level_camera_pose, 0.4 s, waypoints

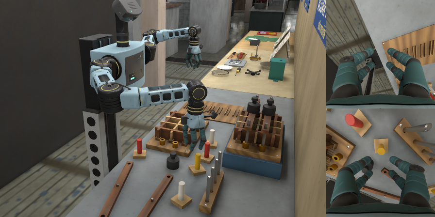R 121 565 974, 0 100 1, 28 1 -96, 38, tips 19 -27 131, 19 27 131, -19 27 131, -19 -27 131. L 196 475 1818, 0 100 0, 73 0 -68, 28, tips 18 22 131, 19 -22 131, -19 -22 131, -19 21 131. Base. Camera 693, 0 39 92, 100 0 0
R530641494500600501528501404038t500500500i500500500m500500500r500500500 L549619704500600500573500432028t500500500i500500500m500500500r500500500 B500500500

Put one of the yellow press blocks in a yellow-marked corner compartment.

R531656494500600500531500405038 L549619704500600501573500432028
